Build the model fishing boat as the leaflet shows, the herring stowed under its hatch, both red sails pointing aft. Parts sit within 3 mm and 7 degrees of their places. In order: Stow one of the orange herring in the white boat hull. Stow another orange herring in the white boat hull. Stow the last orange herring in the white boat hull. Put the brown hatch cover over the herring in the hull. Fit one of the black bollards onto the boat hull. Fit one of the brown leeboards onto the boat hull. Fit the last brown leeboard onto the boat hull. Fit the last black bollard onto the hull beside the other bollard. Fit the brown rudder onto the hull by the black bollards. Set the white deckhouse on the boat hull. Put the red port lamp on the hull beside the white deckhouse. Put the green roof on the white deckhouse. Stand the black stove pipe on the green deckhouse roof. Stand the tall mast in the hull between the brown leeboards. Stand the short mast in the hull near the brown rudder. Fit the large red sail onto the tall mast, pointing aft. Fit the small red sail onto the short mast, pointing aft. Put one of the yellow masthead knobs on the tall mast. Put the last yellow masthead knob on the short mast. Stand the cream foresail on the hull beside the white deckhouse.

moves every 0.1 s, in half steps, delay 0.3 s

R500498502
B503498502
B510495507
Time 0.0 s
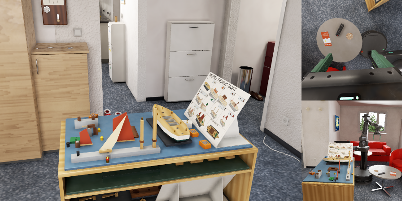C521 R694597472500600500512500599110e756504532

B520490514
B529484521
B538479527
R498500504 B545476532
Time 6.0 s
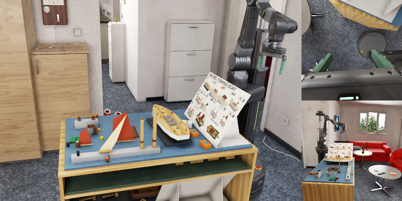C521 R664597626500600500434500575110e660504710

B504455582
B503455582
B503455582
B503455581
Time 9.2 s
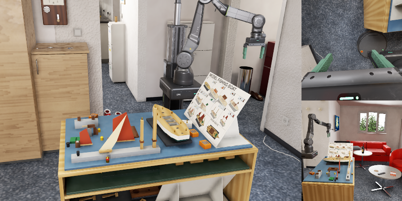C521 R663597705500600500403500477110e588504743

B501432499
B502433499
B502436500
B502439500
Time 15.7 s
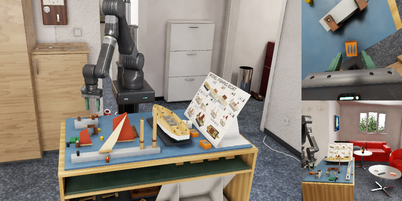C521 R420663634500600501403500524053e450522663

hold
R503498503
hold
R503498503
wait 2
R501518498
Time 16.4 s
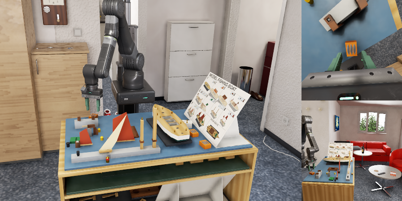C521 R420663634500600500403500524053e450522663

R501536496498502499500
R501538498
R500530500
R501516502
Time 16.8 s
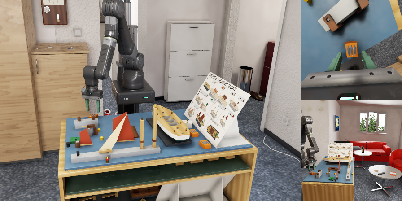C521 R421666634500600500403500525053e449523662

R501504502
hold
R501498502500500500460
R501498502500500500460
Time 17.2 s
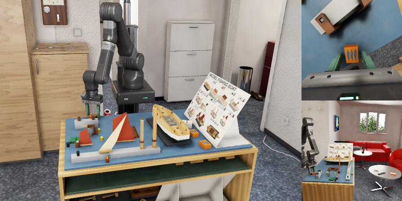C521 R420672634500600500403500525053e447527657

R502498501500500500460
R502500501500500500460
R501500502499500502490
R501500502499500502490
R501500502500500500490
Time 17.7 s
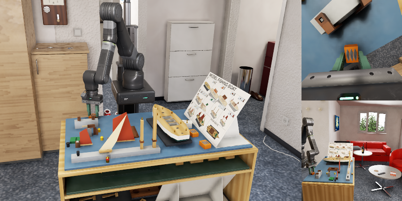C521 R420672634501600500403501525037e447528657

hold
hold
hold
hold
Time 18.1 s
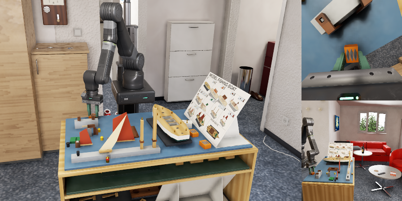C521 R420672634500600500403500525035e447528657

R504484501
R511468499500502500500
R533456492500508500500
R560452483500516500500
R590452474500524500500
R610454469500528500500
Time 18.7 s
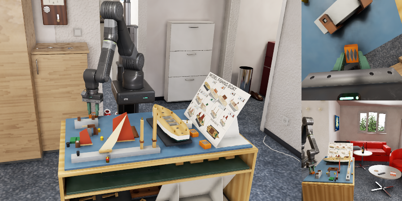C521 R421670634500600500403500526035e449525659

R616458467500530500500
R619464465501532498500
R621468464501532498500
R621470464499532498500
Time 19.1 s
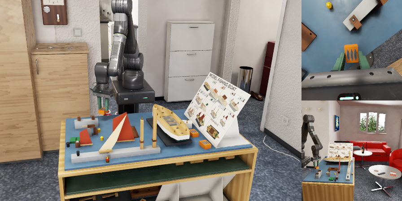C521 R436659629500600500408500539035e463518665

R621472464499532498500
R623474464501534498500
R623478464500534500500
R624482463498532499500
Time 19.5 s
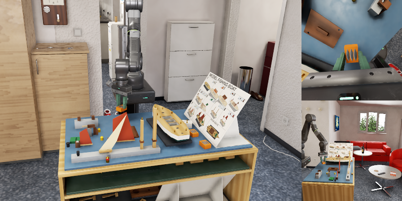C521 R466651620499600500422499563035e479515669

R624484463499532498500
R621488464501532498500
R614494466501532498500
R603502469499528498500
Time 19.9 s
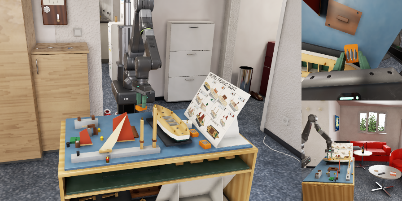C521 R494646612499600500441499581035e492516670

R579512475499522498500
R554520483500516500500
R527526491
R509528498
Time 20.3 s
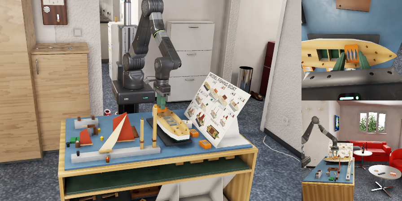C521 R519645604500600500461500592035e504521668

R500516500499500498500
R498504501
hold
hold
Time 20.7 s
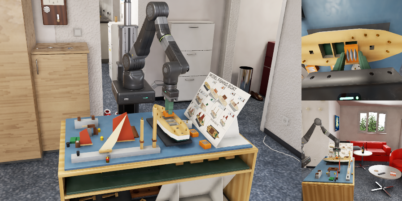C521 R527650602499600501468499595035e509526664

hold
hold
R498500501
R496500501
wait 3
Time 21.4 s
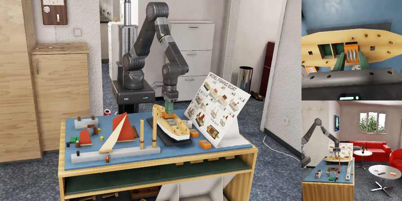C521 R527651602500600500468500595035e509526663

R497498503
R495500503500502500500
R495504503
R496508501
R498508501
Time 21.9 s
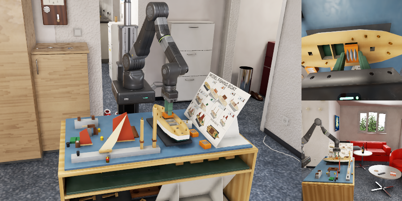C521 R526651602500600500468500595035e509526663

R499508502
R499508502
R499508502
R498510501498500499500
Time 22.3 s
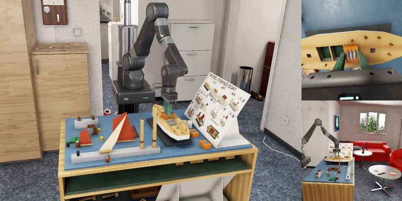C521 R526653602500600500469500595035e509526662

R498510499
R499506502
R499502502
hold
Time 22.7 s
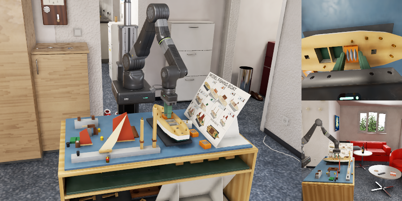C521 R526656602500600500469500595035e510527661

hold
R499498502500500500511
hold
hold
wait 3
